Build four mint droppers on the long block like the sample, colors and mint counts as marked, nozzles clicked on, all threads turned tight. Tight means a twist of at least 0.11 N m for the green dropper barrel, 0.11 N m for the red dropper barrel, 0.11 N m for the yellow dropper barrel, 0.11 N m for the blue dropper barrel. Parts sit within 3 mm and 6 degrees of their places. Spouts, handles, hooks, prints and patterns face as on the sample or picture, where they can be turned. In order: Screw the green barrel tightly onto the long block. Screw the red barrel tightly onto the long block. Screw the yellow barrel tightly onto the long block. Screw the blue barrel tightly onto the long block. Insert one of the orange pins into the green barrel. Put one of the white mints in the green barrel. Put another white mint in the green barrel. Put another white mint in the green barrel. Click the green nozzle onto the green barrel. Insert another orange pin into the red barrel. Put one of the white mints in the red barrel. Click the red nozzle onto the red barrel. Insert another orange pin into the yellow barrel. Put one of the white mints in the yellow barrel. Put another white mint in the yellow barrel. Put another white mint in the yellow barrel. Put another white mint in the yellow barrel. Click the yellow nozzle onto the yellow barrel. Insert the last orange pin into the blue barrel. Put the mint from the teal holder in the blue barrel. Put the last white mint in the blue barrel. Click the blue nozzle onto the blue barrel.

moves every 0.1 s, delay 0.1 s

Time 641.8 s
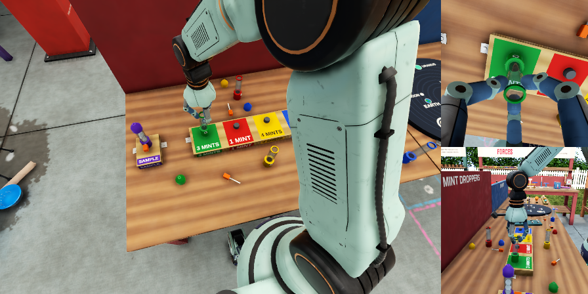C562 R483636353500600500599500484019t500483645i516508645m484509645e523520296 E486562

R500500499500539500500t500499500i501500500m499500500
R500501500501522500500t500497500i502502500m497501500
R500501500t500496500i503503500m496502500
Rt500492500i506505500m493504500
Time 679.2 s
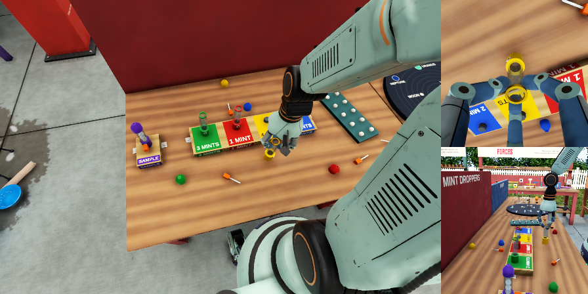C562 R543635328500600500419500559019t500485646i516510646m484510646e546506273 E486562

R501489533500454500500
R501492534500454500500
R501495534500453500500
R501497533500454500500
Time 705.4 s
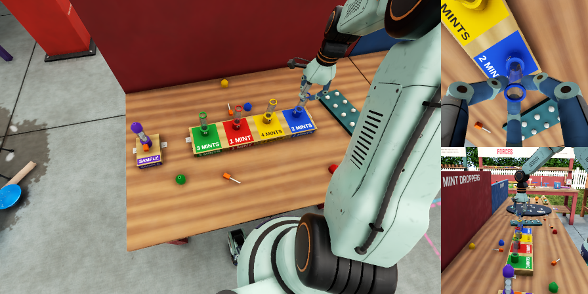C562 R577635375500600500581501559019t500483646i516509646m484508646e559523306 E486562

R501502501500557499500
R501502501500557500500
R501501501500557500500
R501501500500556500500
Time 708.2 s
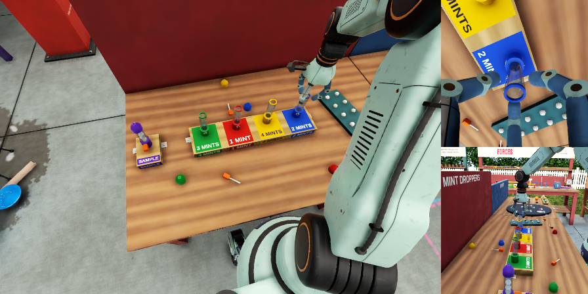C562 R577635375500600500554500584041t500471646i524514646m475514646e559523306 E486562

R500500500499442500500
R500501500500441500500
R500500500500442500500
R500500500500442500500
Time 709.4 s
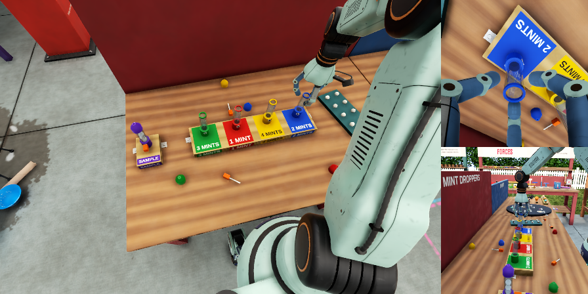C562 R577635375500600500412500452041t500471646i524514646m475514646e559523306 E486562

R500500500500461500500m510495500
R500500500500477500500t500505500i496498500m504498500
Rt500505498i493496496m507495496
Rt500513493i482489489m518489489
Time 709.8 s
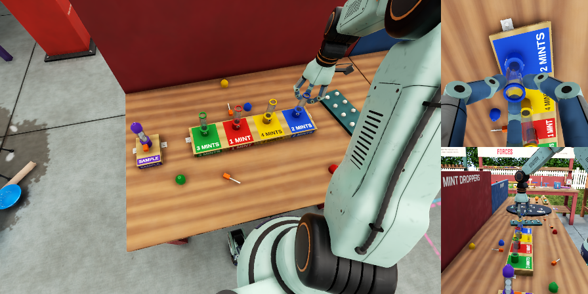C562 R577635375500600500452500412023t500480646i517510647m483510647e559523306 E486562

Rt500521488i473484481m527484481
R500500500500503500500t500521488i474484481m527485481
R500499500500515500500
R500499500500530500500
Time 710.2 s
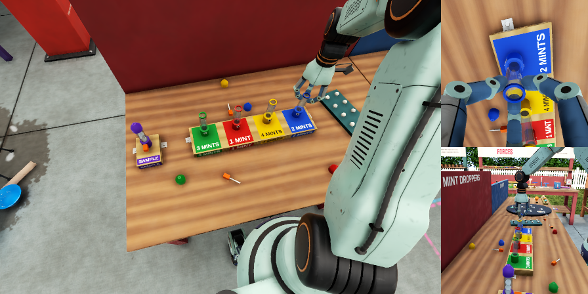C562 R577636375500600500451500413019t500482645i515509645m485509645e559523306 E486562

R500499500500543500500
R500499500500551500500
R500499500500554499500
R500499500500554499500
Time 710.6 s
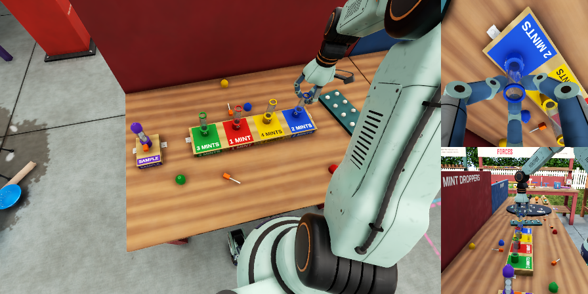C562 R577636375500600500411500455019t500482645i515509645m485509645e559523306 E486562

R500499500500555500500
R500499500500555500500
R500499500500555500500
R500499500501555499500
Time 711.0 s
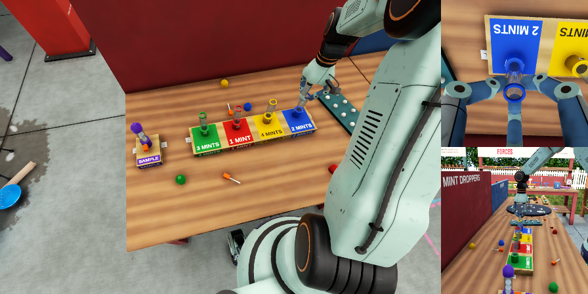C562 R577636375500600500406500535019t500482645i515509645m485509645e559523306 E486562

R500499500501554499500
R500499500500555500500
R500499500500555500500
R500499500500555500500
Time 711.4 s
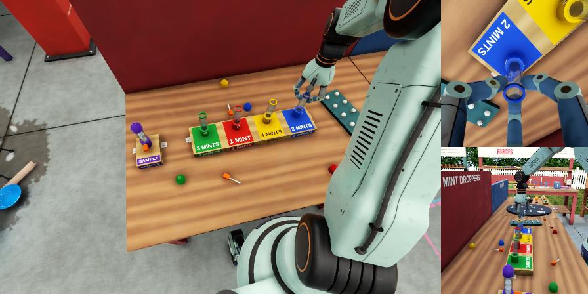C562 R577636375500600500463500593019t500482645i515508645m485509645e559523306 E486562

R500499499500555500500
R500499499501555500500
R500499500501555499500
R500499500500555500500
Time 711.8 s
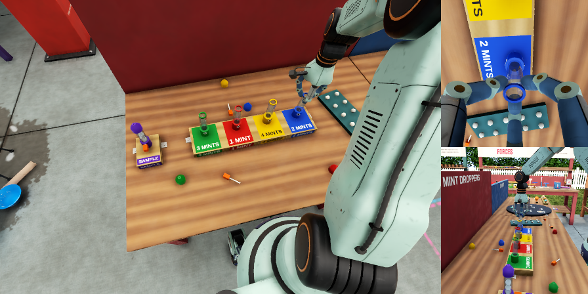C562 R577636375500600500544500590019t500482645i515508645m485509645e559523306 E486562

R499499500500555500500
R500499500500555500500
R500499500500555500500
R500499500500555499500
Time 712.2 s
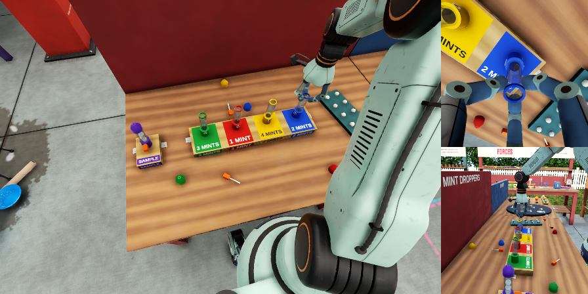C562 R577636375500600500596500528019t500482645i515508645m485509645e559523307 E486562

R500499500500554499500
R499499500501553500500t500516491i480489487m520487487
R500499500501547500500t500505498i493496497m507495497
R500499500500537500500t500499500i501500500m499500500
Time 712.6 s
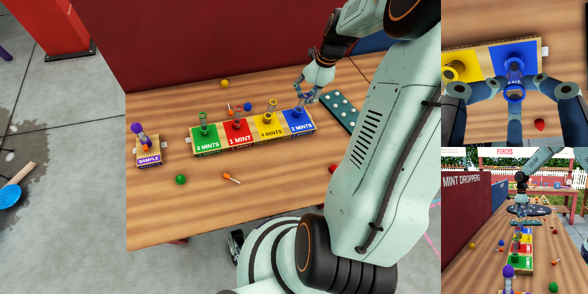C562 R577636375500600500586500449019t500482645i515509645m485509645e559523307 E486562

R500499500500522500500t500497500i502501500m498502500
Rt500495500i504502500m496502500
Rt500492500i507504500m493504500
R500500500500498500500t500494501
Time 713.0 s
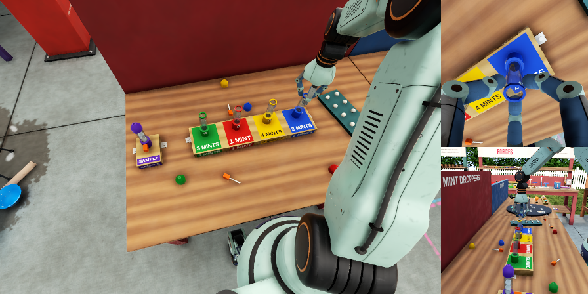C562 R577636375500600500563501422026t500478645i518510646m482511646e559523306 E486562

R500501500500486500500i504503501
R500501500500472500500
R499500500499460500500
R499500500499453500500t500505500i495497500m504497500
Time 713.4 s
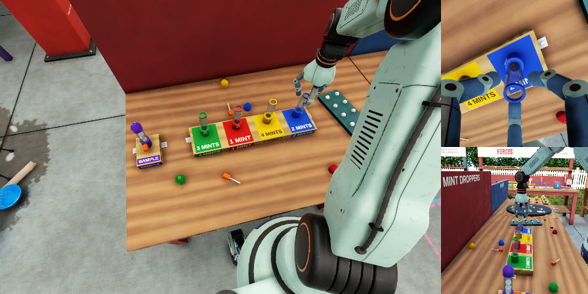C562 R577636375500600500578501437039t500472646i524514647m476514646e559523306 E486562

R500500500500457500500t500511500i489494500m509494500
R501500500500465500500t500511500i489494500m509494500
R500500500500480500500t500502499i496498498m503498499
R500500500t500509495i488492492m512494493
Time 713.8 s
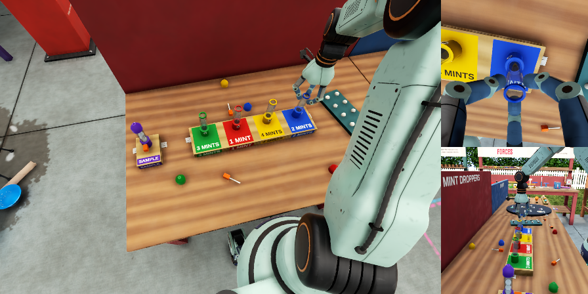C562 R577636375500600500600500495023t500481647i517510647m482510647e559523307 E486562

Rt500518490i478486485m523488486
Rt500523487i472483480m528485481
Rt500520489i475485483m525487484
Rt500515493i481489489m519490489
R500498499
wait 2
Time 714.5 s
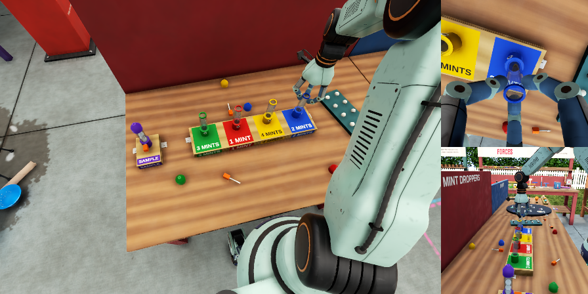C562 R577636375500600500600500501021t500482646i516509646m484509645e559523306 E486562

R500498499500510500500t500519490i476486484m523487485
R500498500500521500500t500516492i479488487m520489488
R500498500500525500500t500519490i476487484m522487485
R500498499500525500500t500520489i474487483m523485484
